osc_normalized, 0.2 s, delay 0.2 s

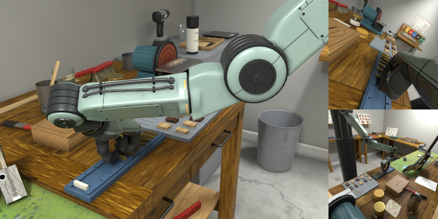R 640 154 24, 9 -13 -99, -9 -99 13, 0, tips 23 48 128, 26 63 131, 8 54 76, -13 51 68. Base. Camera 151 649 463, 52 -75 -41, -83 -56 -2

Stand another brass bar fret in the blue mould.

[-0.001, -0.014, 0.000, 0.000, 0.000, 0.000, 1.00, 0.000, 0.000, 0.000, 0.000, 0.000, 0.000, 0.000, 0.000, 0.000, 0.000, 0.000, 0.000, 0.000, 0.000, 0.000]
